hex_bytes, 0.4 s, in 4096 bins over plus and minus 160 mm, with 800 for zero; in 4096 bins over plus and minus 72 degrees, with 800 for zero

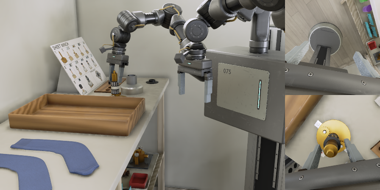R -139 359 1551, -15 98 -14, -68 0 74, 57. L 163 299 1046, 0 100 0, -57 0 82, 110. Base. Camera 468, -1 27 96, 100 2 0

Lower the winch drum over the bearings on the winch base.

6008D362D8238BB78C53D800800800800800800000800800800
